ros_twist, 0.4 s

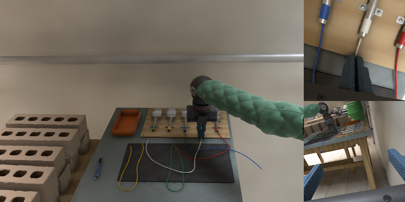R 474 -50 931, 56 83 -7, 83 -56 -3, 110. L 709 613 844, 15 -10 -98, -57 -82 0, 3. Camera -308 1452 1544, 79 -48 -39, -54 -84 -5

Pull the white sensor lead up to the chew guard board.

right_twist: {linear: {x: 0.000, y: 0.000, z: 0.000}, angular: {x: 0.00, y: 0.00, z: 0.00}}
right_gripper: {position: 0.110}
left_twist: {linear: {x: 0.009, y: -0.008, z: 0.001}, angular: {x: 0.00, y: 0.00, z: 0.00}}
left_gripper: {position: 0.006}
